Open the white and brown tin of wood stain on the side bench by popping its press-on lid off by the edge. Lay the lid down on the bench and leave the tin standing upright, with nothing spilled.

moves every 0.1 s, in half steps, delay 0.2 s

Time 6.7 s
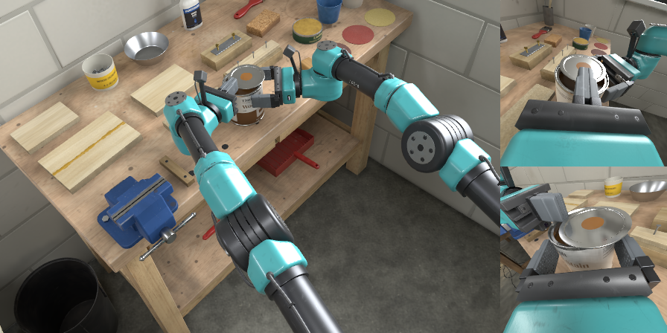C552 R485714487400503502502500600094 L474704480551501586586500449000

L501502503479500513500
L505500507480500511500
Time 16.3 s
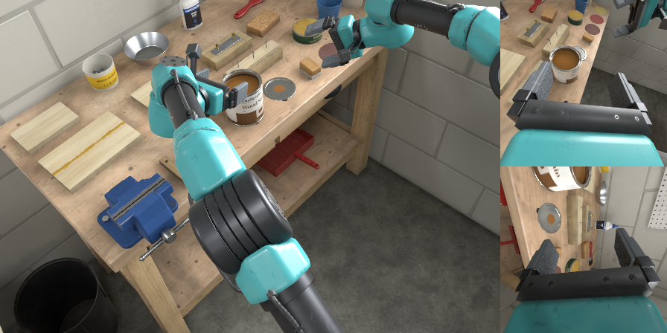C552 R527691496414544526458410513094 L472679452548535580586500449094

hold
hold
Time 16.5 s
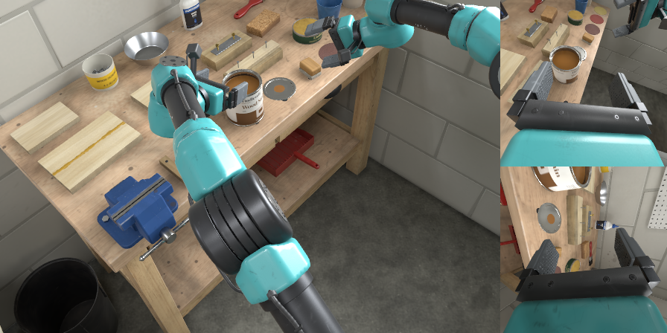C552 R527691496414544526458410513094 L472679452548535580586500449094

hold
hold
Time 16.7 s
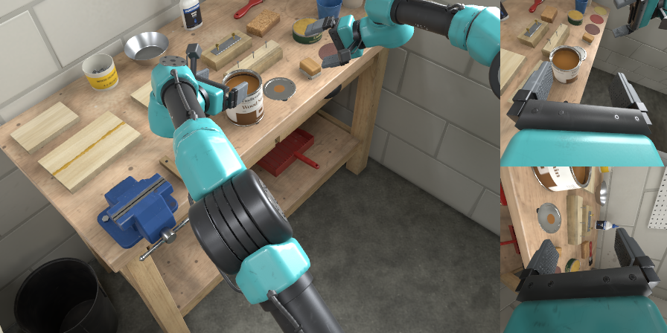C552 R527691496414544526458410513094 L472679452548535580586500449094

hold
hold
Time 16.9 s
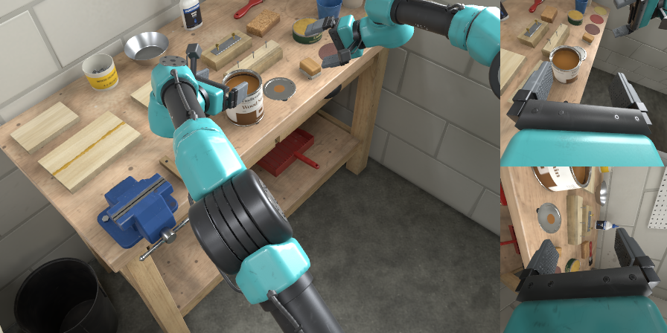C552 R527691496414544526458410513094 L472679452548535580586500449094

done
